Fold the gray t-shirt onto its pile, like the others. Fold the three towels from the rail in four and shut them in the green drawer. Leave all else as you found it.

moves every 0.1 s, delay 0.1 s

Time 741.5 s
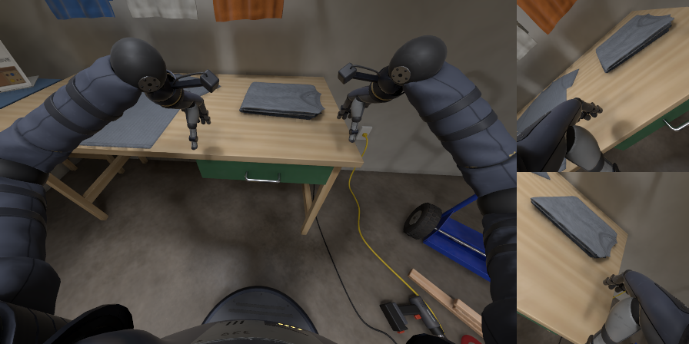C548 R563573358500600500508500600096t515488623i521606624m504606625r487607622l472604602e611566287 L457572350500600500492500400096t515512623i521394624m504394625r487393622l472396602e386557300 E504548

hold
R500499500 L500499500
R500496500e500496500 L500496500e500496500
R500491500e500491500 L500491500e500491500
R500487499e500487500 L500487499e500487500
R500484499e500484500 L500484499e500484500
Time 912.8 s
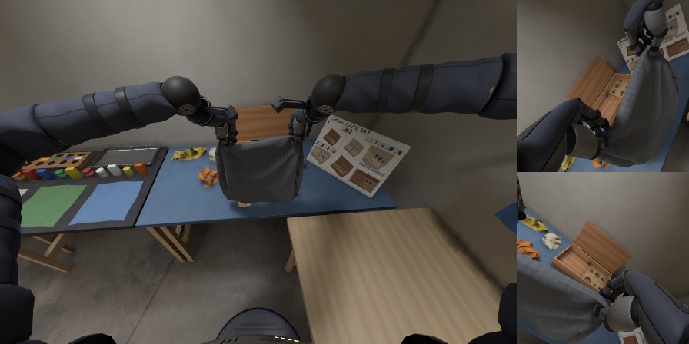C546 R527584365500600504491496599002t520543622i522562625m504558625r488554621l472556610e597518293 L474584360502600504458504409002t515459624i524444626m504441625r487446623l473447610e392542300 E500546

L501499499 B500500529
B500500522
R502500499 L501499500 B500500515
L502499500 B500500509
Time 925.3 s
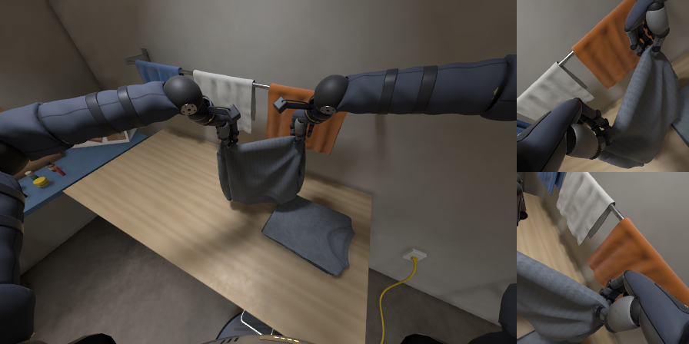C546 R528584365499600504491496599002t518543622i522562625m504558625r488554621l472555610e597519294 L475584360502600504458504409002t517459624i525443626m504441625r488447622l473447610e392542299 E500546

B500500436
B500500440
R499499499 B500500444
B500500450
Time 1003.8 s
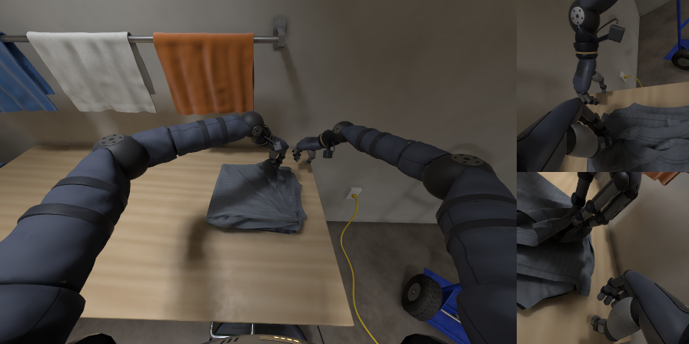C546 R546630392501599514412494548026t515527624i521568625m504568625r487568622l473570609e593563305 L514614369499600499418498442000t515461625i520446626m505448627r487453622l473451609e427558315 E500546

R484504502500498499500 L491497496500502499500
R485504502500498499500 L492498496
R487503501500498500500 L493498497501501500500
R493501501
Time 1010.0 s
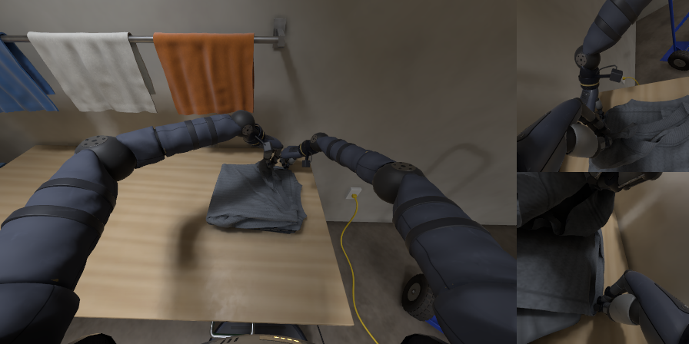C546 R531645397502599515410495543000t514550623i522546624m507551627r487547621l472549609e575574310 L510612368500600500416500445000t515461625i520446626m505448627r487453622l473451609e421558314 E500546

hold
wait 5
R500501498
R500497498
R501493498
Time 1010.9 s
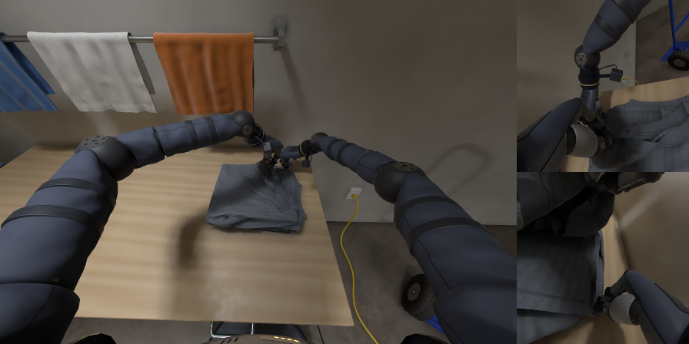C546 R531644396502599514410496543000t515550623i522547625m507551627r487547621l472549609e575573310 L510612367500600500416500445000t515461625i520446626m505448627r487453622l473451609e421558314 E500546

R500489497
R500486497
R500486496499499500500
R501487496
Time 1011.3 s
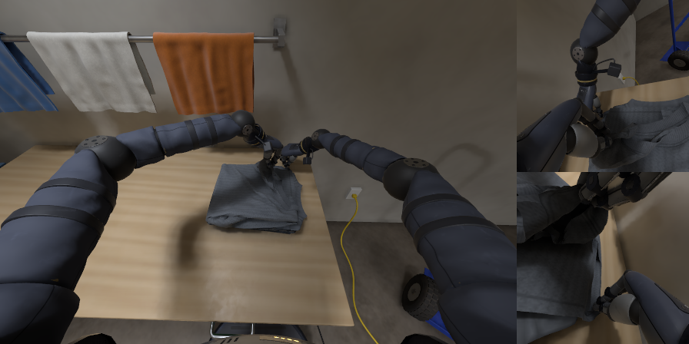C546 R532640395502599514410496543000t515550623i522547625m507551627r487547621l472549609e579570310 L510612367500600500416500445000t515461625i520446626m505448627r487453622l473451609e421558314 E500546

R500487495498499500500
R500487494498498501500
R500487493498497501500t500493501i499503501m497499499r500504500l500504500
R500488493498497500500
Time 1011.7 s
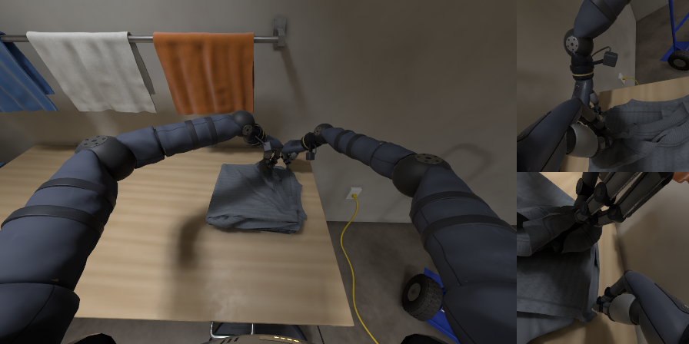C546 R532634392501599512409496541000t515550623i522547625m507551627r487547621l472549609e582567309 L510612367500600500416500445000t515461625i520446626m505448627r487453622l473451609e421558314 E500546

R499490494498497500500
R499492494498497501500l500501500
R500493494498498501500t502495501i500503501m499500499e503493500
R500496496t501495501i501503501
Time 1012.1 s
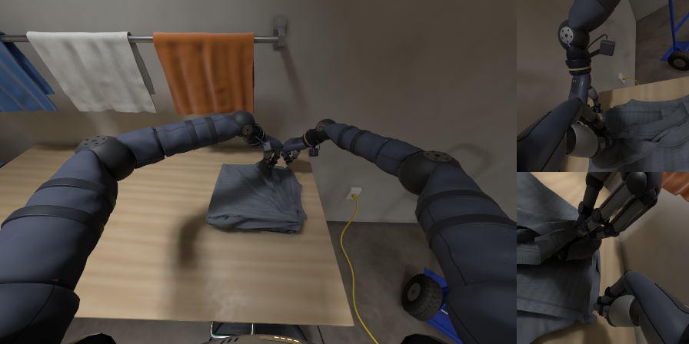C546 R531630390500600509407497537000t513548623i522547625m504551626r487551621l472553609e584565309 L510612367500600500416500445000t515461625i520446626m505448627r487453622l473451609e421558314 E500546

Ri501504502
Rt501495500
R500500500i501504501
Rt500498500i502503501
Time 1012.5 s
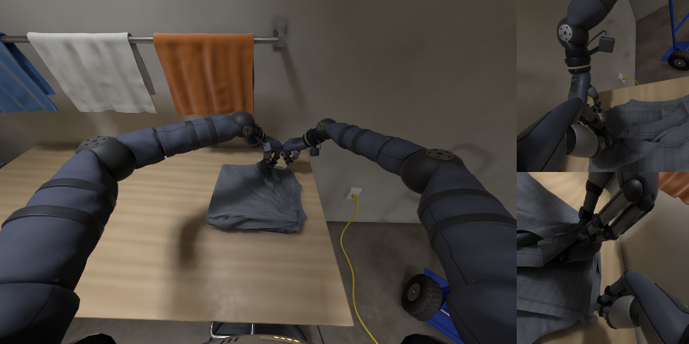C546 R531630389500600508407497537000t512548622i522547624m503551626r487551621l472553609e585563309 L510612367500600500416500445000t515461625i520446626m505448627r487453622l473451609e421559314 E500546

R500500501500501500500t500496501i502505502m499502501r500502500l500501500 L499499499
R499500502499504500500t500487502i503512504m499509502r500509501l499507500 L497499499
R499501504499506500500t499478501i503520503m499515501r500513500l500514500 L495499499
R499501505499507500500t500477502i500519501m500514501r500516500l501515500 L494499499
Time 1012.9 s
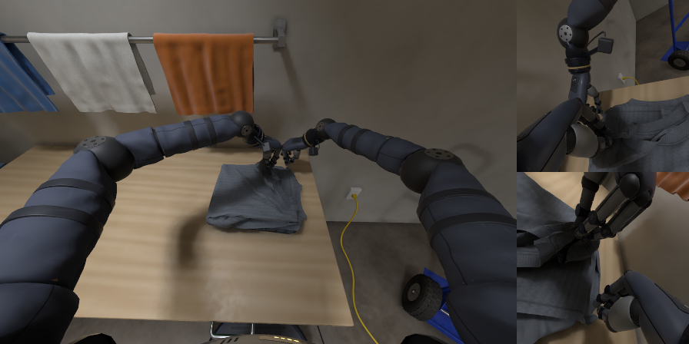C546 R531630390500600507408497540000t512541622i525555627m502556627r487556622l472557609e584563309 L509612367500600500416500445000t515461625i520446626m505448627r487453622l473451609e420558314 E500546

R499501506499508500500t501486501i499510499m501512500l501512500 L494499499
R499501506498509500500i498507499m501507499r500507500l501507500 L494499499
R500501506498510501500i498502499m501503499 L493499498
R500502506499510501500t501500500 L493499498500499500500
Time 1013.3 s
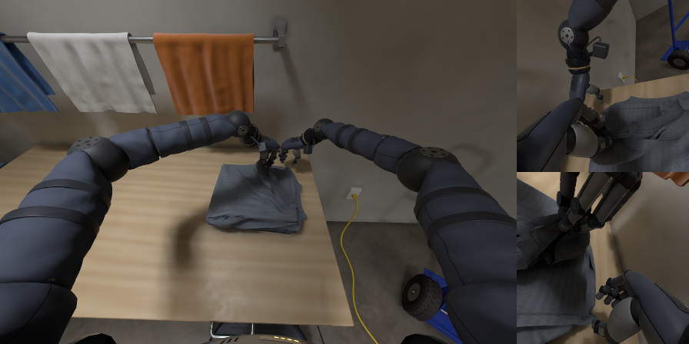C546 R531631392501600505414498551032t513523624i524569627m503570626r487569622l473571609e582563310 L506612367500600500416500445000t515461625i520446626m505448627r487453622l473451609e418558313 E500546

R499502506499510500500 L493498499
R499501507498509500500t501501500 L493498499
R499501507498509500500i499500499m500499499 L493499499
R499502505499509500500t501501501i499499499m501499499 L494499499
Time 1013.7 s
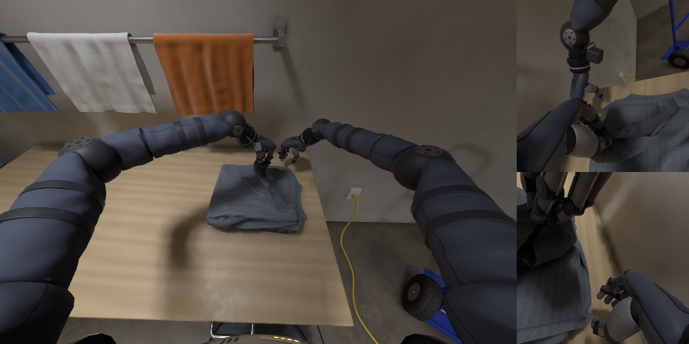C546 R531631395500600502423499563032t514523624i522570626m503570626r487570622l473572609e580562310 L503611366500600500417500445000t515461625i520446626m505448627r487453622l473451609e415558312 E500546

R500501505499508500500 L494499499
R500501504499507501500 L495499498
R499501503 L497499499
R499500501500502500500
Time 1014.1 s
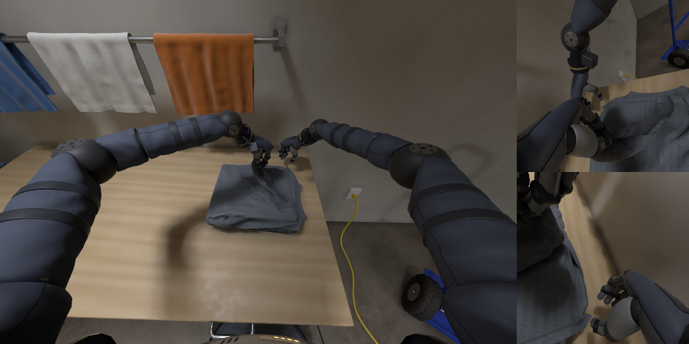C546 R531632397500600500431500572030t514524625i521569625m504569625r487570622l473572609e578562311 L501611366500600500417500445000t515461625i520446626m505448627r487453622l473451609e413558311 E500546

R500500500 L500500500
hold
hold
hold
R497502501500501500500
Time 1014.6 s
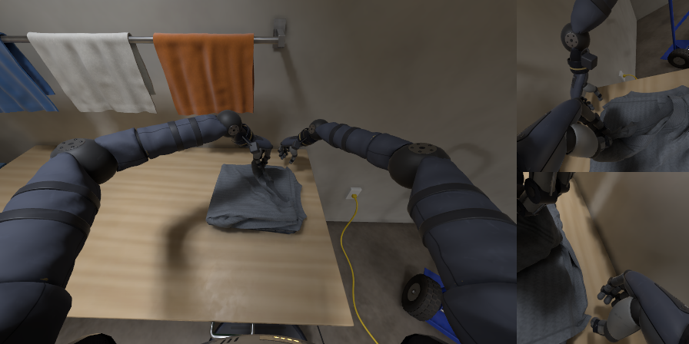C546 R530632397500600500431500573030t514524625i521569625m504569625r487570622l473572609e578562311 L501611366500600500417500445000t515461625i520446626m505448627r487453622l473451609e412558311 E500546

R495504503499503500500
R493506503499505499500
R492508503500505499500
R492509503500505499500e488499503
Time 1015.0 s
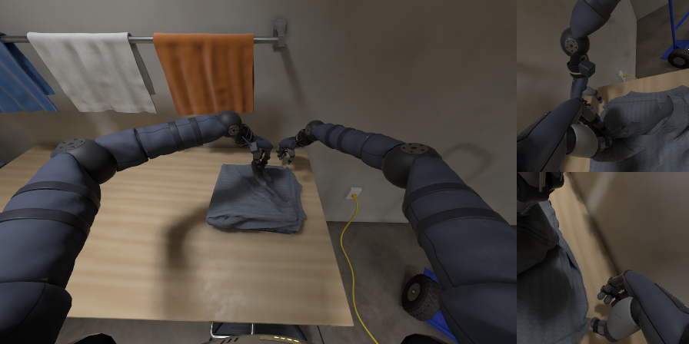C546 R528634398501600499435501576030t514524625i521569625m504569625r487570622l473572609e575562312 L501611366500600500417500445000t515461625i520446626m505448627r487453622l473451609e413558311 E500546

R494509502499506499500
R495509502
R496511500
R497512500
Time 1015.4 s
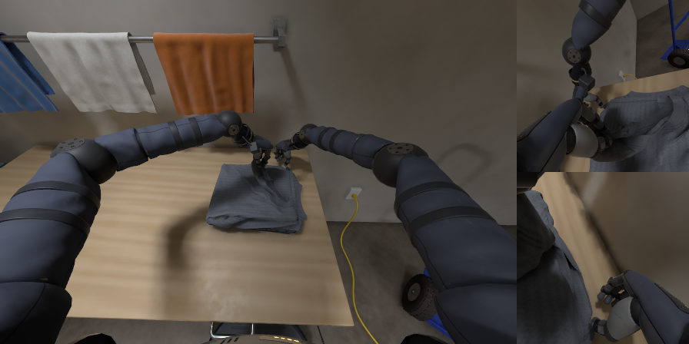C546 R526638399501600498440502580030t514524625i521569625m504569625r487570622l473572609e571563313 L501611366500600500417500445000t515461625i520446626m505448627r487453622l473451609e413558311 E500546

R498510500
R498509500
R499508500500501500500
R499505500
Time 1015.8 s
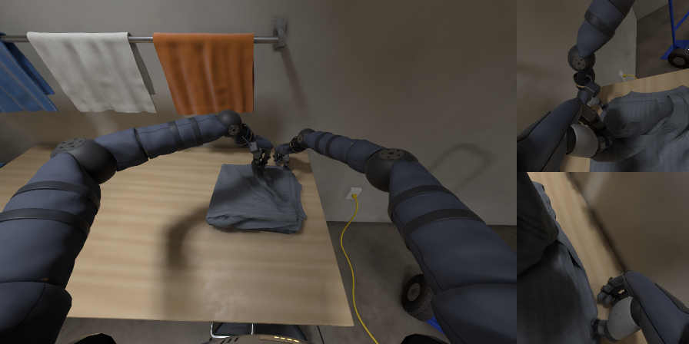C546 R525643399501600498440502580030t514524625i521569625m504569625r487570622l473572609e568566313 L501611366500600500417500445000t515461625i520446626m505448627r487453622l473451609e413558311 E500546

R500501500
hold
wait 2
R500501500
R500503500
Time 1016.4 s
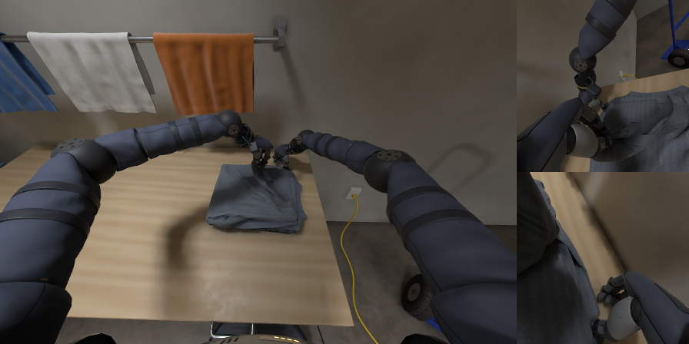C546 R525644399501600498441502580030t514524625i521569625m504569625r487570622l473572609e568567313 L501611366500600500417500445000t515461625i520446626m505448627r487453622l473451609e413558311 E500546

R500504499
R500504499
R500503500
R500503500
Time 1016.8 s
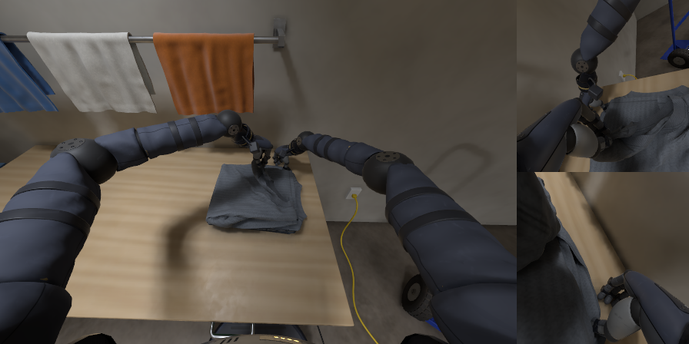C546 R525645399501600498441502580030t515524625i521569625m504569625r487570622l473572609e567568313 L501611366500600500417500445000t515461625i520446626m505448627r487453622l473451609e413558311 E500546

R500504499
Rt501500500
R500504500
hold
hold
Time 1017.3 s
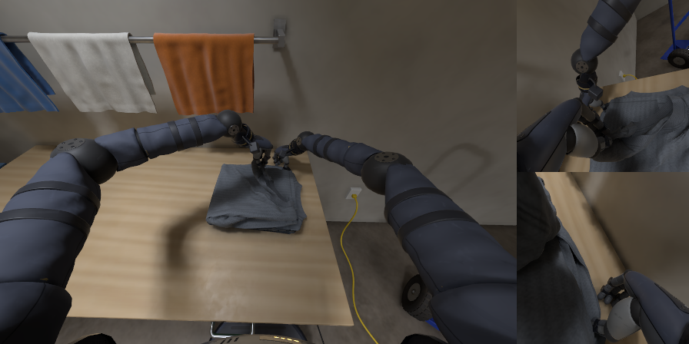C546 R525645399502600498441502580030t515524624i521569625m504569625r487570622l473572609e567569313 L501611366500600500417500445000t515461625i520446626m505448627r487453622l473451609e413558312 E500546

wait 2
Rt500505500i500496500m500495500r500495500l500495500
hold
Ri500496500m500495500r500495500
R500505500t501506500i500496500m500495500r500495500l500495500
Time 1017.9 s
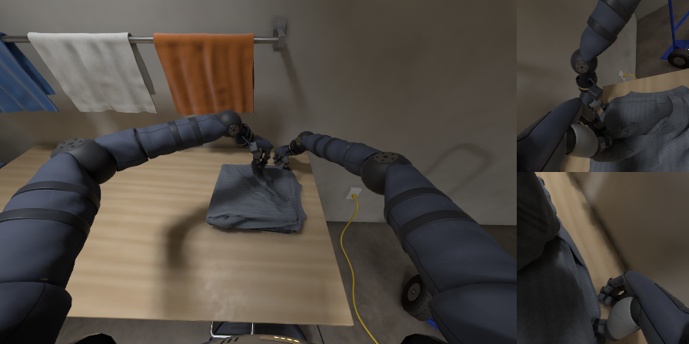C546 R525645399502600498441503580024t514526625i521566625m504565625r487566622l473568609e567569313 L501611366500600500417500445000t515461625i520446626m505448627r487453622l473451609e413558312 E500546

Rt501506500i500496500m500495500r500495500l500495500
Rt500501500i500496500m500495500r500495500l500495500
Ri500496500m500495500r500495500l500495500
R499504500i500496500m500495500r500495500l500495500
